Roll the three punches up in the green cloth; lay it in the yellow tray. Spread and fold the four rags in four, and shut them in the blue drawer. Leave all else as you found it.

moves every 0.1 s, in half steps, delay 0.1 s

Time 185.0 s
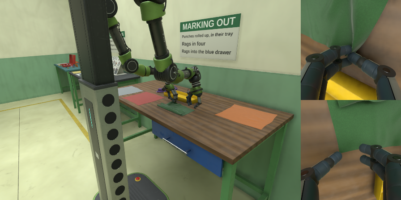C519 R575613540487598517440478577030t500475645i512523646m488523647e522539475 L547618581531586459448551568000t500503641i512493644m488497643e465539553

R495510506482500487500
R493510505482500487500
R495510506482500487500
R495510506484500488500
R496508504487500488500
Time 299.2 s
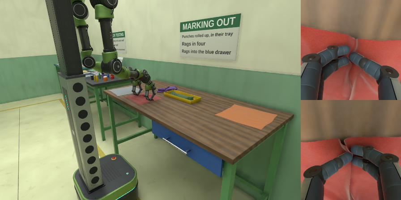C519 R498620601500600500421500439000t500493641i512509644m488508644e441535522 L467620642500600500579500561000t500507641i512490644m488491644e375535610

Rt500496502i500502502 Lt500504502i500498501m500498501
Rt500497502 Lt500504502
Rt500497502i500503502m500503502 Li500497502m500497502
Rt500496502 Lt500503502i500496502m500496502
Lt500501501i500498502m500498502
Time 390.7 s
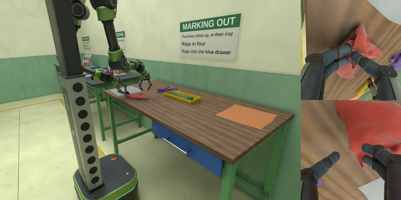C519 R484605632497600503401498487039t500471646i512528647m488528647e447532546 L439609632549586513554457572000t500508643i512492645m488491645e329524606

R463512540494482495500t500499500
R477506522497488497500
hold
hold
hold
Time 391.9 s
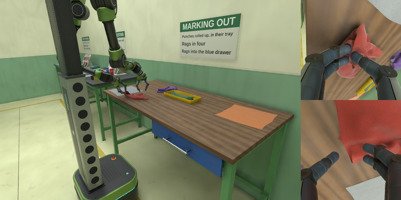C519 R480607637500600500402500478042t500470646i512529647m488529647e446530551 L439609632549586513554457572000t500508643i512492645m488491645e329524606

hold
R492504500
R482508505
R468518511
R460524514
R457528517
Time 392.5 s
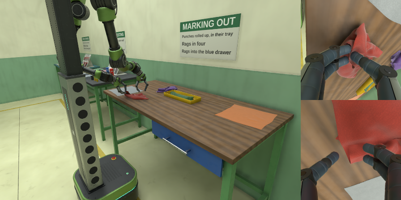C519 R477609638500600500402500478042t500470646i512529647m488529647e446530553 L439609632549586513554457572000t500508643i512492645m488491645e329524606

R457528517
R468528511
R479528505
R492526500
R496524499
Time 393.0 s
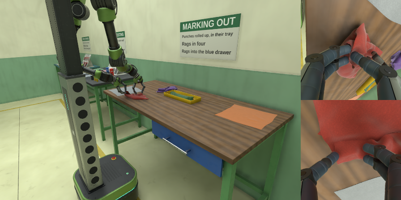C519 R470614641500600500402500479042t500470646i512529647m488529647e444528557 L439609632549586513554457572000t500508643i512492645m488491645e329524606

R499520499
R499516499
R500510497
hold
hold
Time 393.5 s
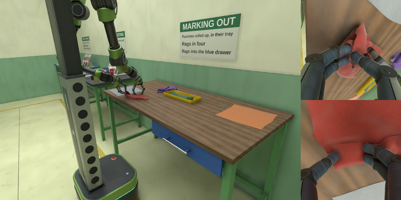C519 R470618641500600500402500478042t500470646i512529647m488529647e445527559 L439609632549586513554457572000t500508643i512492645m488491645e329524606

hold
hold
hold
R500500497
R500502497
hold
R499502499
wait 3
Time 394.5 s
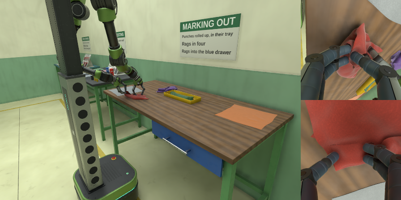C519 R470619641499600500402499478042t500470646i512529647m488529647e445527559 L439609632549586513554457572000t500508643i512492645m488491645e329524606

hold
R500502497
R501502496m500500499
R502502491
R504502484
R508502477
R510502468m500500501
R511502467
R511504464
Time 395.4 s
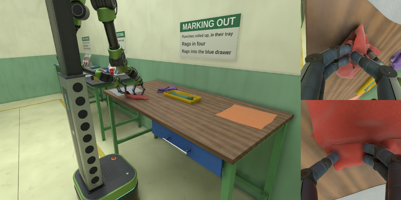C519 R471619638499600500402499479042t500470646i512529646m488529646e445529555 L439609632549586513554457572000t500508643i512492645m488491645e329524606

R511504464
R509504467
R507504471
R506504479
R504504484
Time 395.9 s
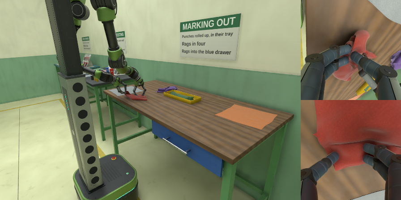C519 R473619633499600500402499479042t500470646i512529647m488529647e445531550 L439609632550586513554457572000t500507643i512492645m488491645e329524606

Ri500499500
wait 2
Rt500501500
Rt500505499i500497500m500497500
Rt500509498i500493499m500493499
Rt500511497i500491498m500491498
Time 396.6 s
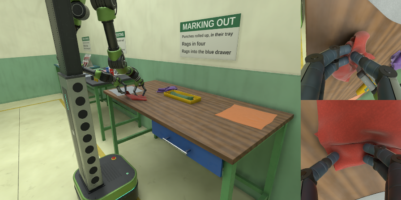C519 R473619632499600500402499479039t500472645i512529646m488529647e445531549 L439609632550586513554457572000t500507643i512492645m488491645e329524606

R503504494t500511497i500490498m500490498
Rt500508498i500491498m500491498
R503504497t500503500i500495500m500495500
Rt500499501
Rt500497502i500500501m500500501
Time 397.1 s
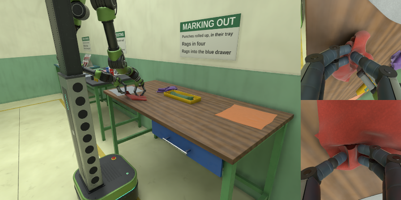C519 R474619632499600500402499478018t500484643i512519645m488519645e445531549 L439609632550586513554457572000t500507643i512492645m488491645e329524606

hold
Rt500498501
Rt500497501i500501501m500501501
Rt500497501i500503501m500503501
Rt500496502i500501502m500502502
Rt500499501i500499501m500499501
R501504496t500504499i500498500m500498500
R503504497t500511496i500493498m500492498
Rt500514495i500491497m500490497
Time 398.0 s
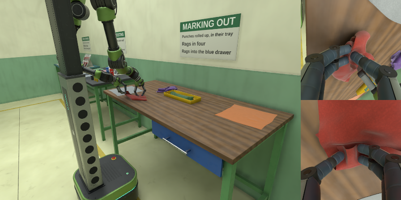C519 R474619632499600500402499478020t500481645i512519646m488519646e445531549 L439609631550586513554457572000t500507643i512492645m488491645e329524606

R503502497t500512495i500490497m500489497
Rt500509496i500491497m500490497
R500502497t500504499i500494499m500493498
R500502497t500500502i500498501m500496500
Rt500497503i500501502m500498501
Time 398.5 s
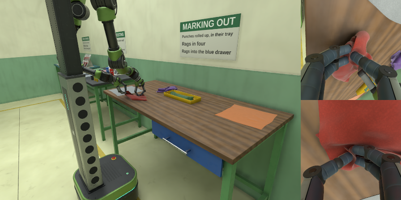C519 R474619632499600500402499478000t500495640i512510643m488512644e445531549 L440609632550586513554457572000t500507643i512492645m488491645e329524606

Rt500496503m500499501
R501504499i500502501
Rt500497502m500500501 L499500499
Ri500503502
Rt500497502m500501501
R500504497t500496502i500502502m500500501
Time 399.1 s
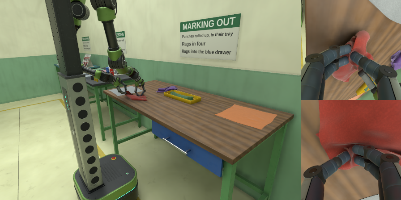C519 R474619632500600500402500478005t500490644i512511645m488513646e445531549 L440609631550586513554457572000t500507643i512492645m488491645e329524606

Rt500500501i500502501
R501504496t500503499i500499500m500497499
R501504496t500505498i500498500m500496499
Rt500505498m500495499
Rt500507496i500494498m500492497
R503502497t500509495i500492497m500489496
Rt500514493i500487495m500485494
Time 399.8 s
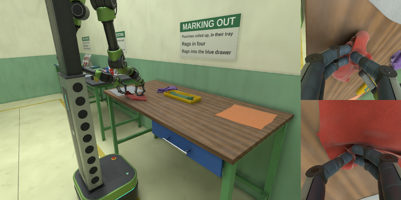C519 R474619632499600500402499478000t500496641i512509645m488511645e445531549 L440609632550586513554457572000t500507643i512492645m488491645e329524606

Rt500513493i500487495m500485494
R503504497
Rt500512493
Ri500487494
hold
R503502497m500485494
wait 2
R501496499
R503492497
R503484497
R504476493
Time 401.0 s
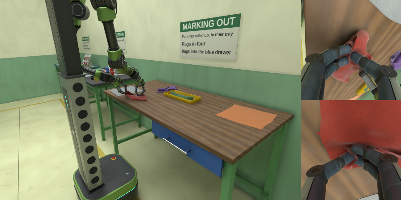C519 R474618632499600500402499478000t500497641i512509645m488510646e445531549 L440609632550586513554457572000t500507643i512492645m488491645e329524606

R508466488
R515460484
R520456481
R522456479
R522462479
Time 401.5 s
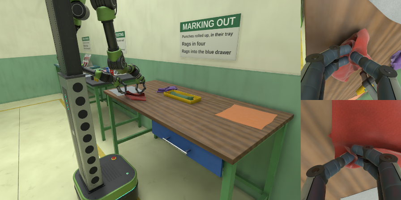C519 R477611630499600500402499478000t500497641i512509645m488511646e445532544 L440609632550586513554457572000t500507643i512492645m488491645e329524606

R518468484
R514478488
Rt500512494
hold
Rm500483492
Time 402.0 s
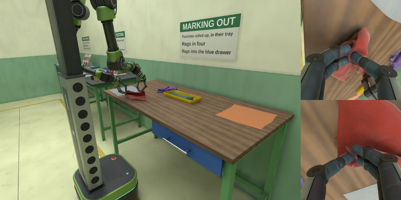C519 R479607628499600500402499478000t500498641i512510645m488512647e445533541 L440609632550586513554457572000t500507643i512492645m488491645e329524606

Ri500486494 L493500499500500503500
Rt500512493
hold
hold
R508490491503500497500 L500490500500500503500
R509478484507500495500 L510480504497500506500
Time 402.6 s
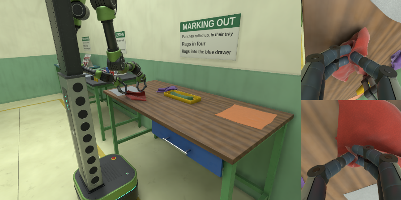C519 R479607628499600500402499478000t500498641i512510645m488512647e445533541 L440609632549586513555458572000t500507643i512492645m488491645e329524606

R516460474514500494500 L527460509496500507500
R523446466517498491500 L542444514496498510500
R531434466518496489500 L553430516498498509500
R536428470518494489500 L559424516498498509500
R538426473516494488500 L560422514499498507500
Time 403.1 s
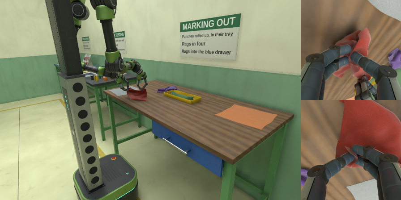C519 R482598623503600509403505477000t500498641i512510645m488511646e443535530 L447600634545588511556462574000t500507643i512492645m488491645e333526603

R541426476516492488500 L563422514500498506500
R540426477515492487500 L562422516500498506500
R540426477515492487500 L562422516502498504500
R540426477515492487500 L562422516503500506500
R539426479515492487500 L562422516503500506500
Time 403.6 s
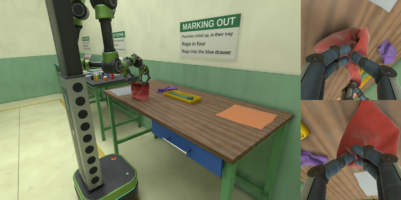C519 R491584620510597520405515473000t500498641i512510645m488510646e440535521 L459585638542590512556464574000t500507643i512492645m488491645e343530604

R540424483514492488500 L562422519502498504500
R539426490512492487500 L560422520
R541424500511494488500 L558422526
R543424510508496488500 L555422529501498499500
R542424517507496490500 L554422533501496499500
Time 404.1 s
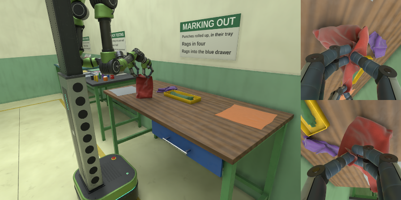C519 R499569618516594530408525470000t500498641i512510645m488510646e439535519 L472570642539591513557465575000t500507643i512492645m488491645e357533606

R542424519505496488500 L552424535501496499500
R542424519505496488500 L552424535501496496500
R542424519505496488500 L551424536
R540424518507496490500 L550424535501496496500
R540426518507498490500 L550426535
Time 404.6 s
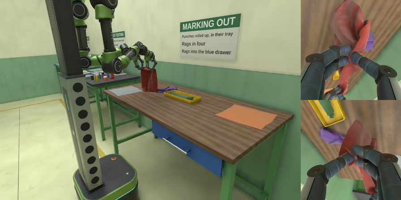C519 R508554622522591534411533469000t500498641i512510645m488510646e442535525 L483555649541590514554464576000t500507642i512492645m488491645e371535609

R533438514505498491500 L542436528503496497500
R526452510504498493500 L531452523
R514470505 L518470513501498499500
R507484501 L507484507
hold
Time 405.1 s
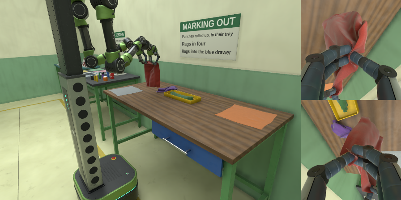C519 R513544626526589538413538469000t500498641i512510645m488510646e445535530 L490545654542590515553462576000t500506642i512492645m488490645e380535611

hold
hold
hold
hold
hold
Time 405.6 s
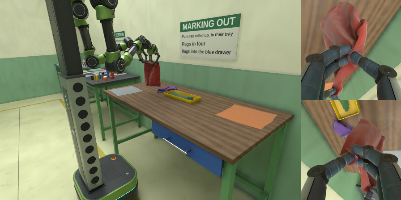C519 R514543626526589538413538469000t500498641i512510645m488510646e445535530 L490544654542589515553462576000t500506642i512492645m488490645e381535611

hold
hold
hold
hold
hold
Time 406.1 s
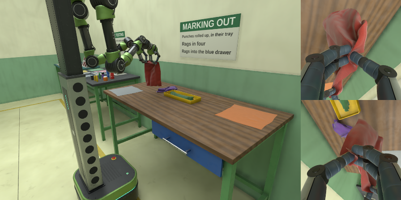C519 R514543626526589538413538469000t500498641i512510645m488510646e445535530 L490544654542589515553462576000t500506642i512492645m488490645e381535611

hold
hold
hold
hold
hold
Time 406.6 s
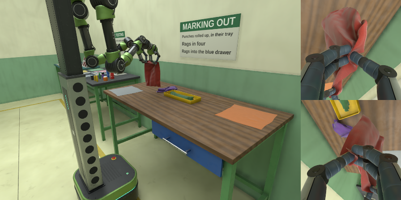C519 R514543626526589538413538469000t500498641i512510645m488510646e445535530 L490544654542589515553462576000t500506642i512492645m488490645e381535611

hold
hold
hold
hold
hold
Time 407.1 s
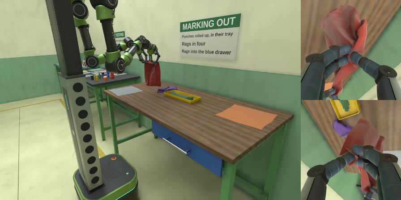C519 R514543626526589538413538469000t500498641i512510645m488510646e445535530 L490544654542589515553462576000t500506642i512492645m488490645e381535611

hold
hold
hold
hold
hold
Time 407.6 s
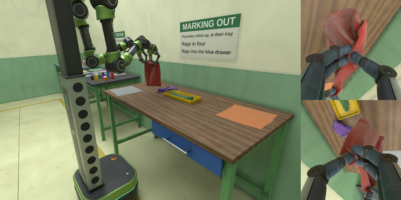C519 R514543626526589538413538469000t500498641i512510645m488510646e445535530 L490544654542589515553462576000t500506642i512492645m488490645e381535611

hold
hold
hold
hold
hold
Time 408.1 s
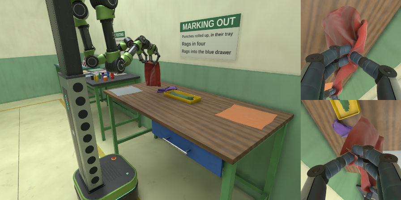C519 R514543626526589538413538469000t500498641i512510645m488510646e445535530 L490544654542589515553462576000t500506642i512492645m488490645e381535611

hold
hold
hold
R501510501 L504506504
R505520507 L510516507
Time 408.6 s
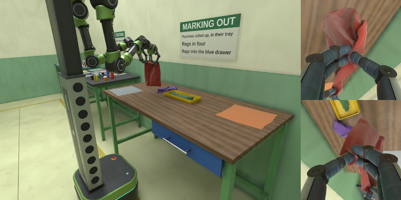C519 R514543626526589538413538469000t500498641i512510645m488510646e445535530 L490544654542589515553462576000t500506642i512492645m488490645e381535611

R505536510 L513532509501500499500
R503550508 L512546508
R494564500 L503558500
R484570491 L490566491
R474570481499500501500 L477568481500498500500
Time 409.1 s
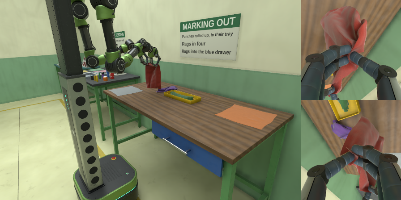C519 R515552627526589537413538469000t500498641i512510645m488510646e444535528 L493552655542589515552462576000t500506642i512492645m488491645e380535611

R465568476497500503500 L468568476
R463564472 L463564472497500503500
R460562469496500504500 L459562471
R460562469496500504500 L459560471496500504500
R458562469496500504500 L458560469496500504500
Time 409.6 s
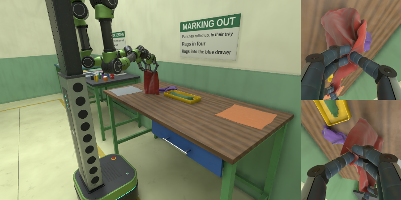C519 R508565622524590536412536468000t500498641i512510645m488510646e440535520 L487565651541590515553463577000t500506642i512492645m488491645e371535609

R459560468496500504500 L458560469497500506500
R458558466 L458558469497500506500
R458558466496500504500 L456558468
R456558465 L456558468497500503500
R456558465496500504500 L456558465497500503500
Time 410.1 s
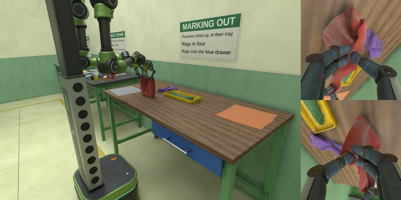C519 R500577616522592534411533467000t500498641i512510645m488510646e436534512 L479577644538592513554467578000t500506642i512492645m488491645e362534607

R456556465 L455556467496500504500
R455556467497500506500 L455556467496500504500
R456556465 L455556467496500504500
R456556465497500506500 L456556468
R456556465496500504500 L455556467496500504500
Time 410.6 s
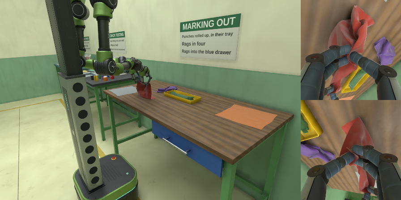C519 R492588610519593532410530467000t500498641i512510645m488510646e434533505 L470588638536593510554470578000t500506642i512492645m488491645e355533607

R456556465496500504500 L455556467
R455554467 L453556465497500506500
R455556464496500504500 L453556465497500506500
R453554465 L455554467
R453554462 L453554465497500503500
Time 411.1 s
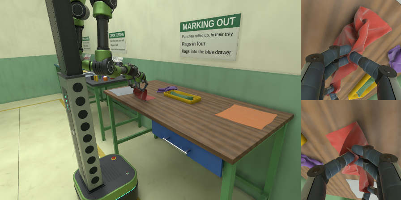C519 R483600603516594530410526466000t500498641i512510645m488510646e434532499 L462600631533594509555473579000t500506642i512492645m488491645e349532608

R452552464499500501500 L452550464
R453550462 L450550462499500501500
R452548461 L449550464
R452550461 L452550464
R453548465 L455548467
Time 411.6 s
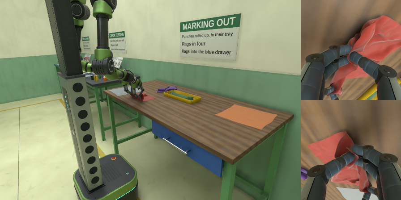C519 R474610595516594529409525466000t500498641i512510645m488510646e436531494 L452610624532594508555475579000t500506642i512492645m488490645e344530612

R462544470 L462542473
R474534478 L472534480
R485522486 L484522488
L490512493
hold
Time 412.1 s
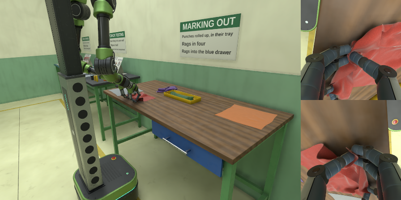C519 R468617591516594529409525466000t500498641i512510645m488510646e439530492 L446617619532594508556475579000t500506642i512492645m488490645e343530615

R499500499
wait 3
Rt500508496i500489495m500489495
Rt500505498i500491497m500491497
R499498499t500504498i500492497m500492497 L500498500
Rt500498501i500496499m500496499
R497498497t500488503i500504500m500504500
R497498497t500486504i500506501m500507501
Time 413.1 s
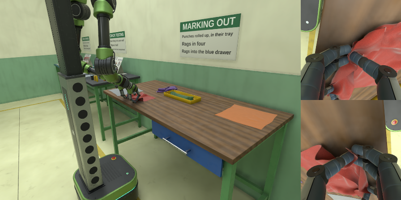C519 R467617590516595529409525466000t500494642i512510646m488509646e439530492 L446618619532595508556475579000t500506642i512492645m488490645e343530615

R497496497t500484503i500510501m500511501 L500498500
Rt500490502i500507501
R497494500t500493500i500506500m500506500 L497496500499498499500
R497492497t500497500 L494494500497494494500
R498488496 L492490500495488487500
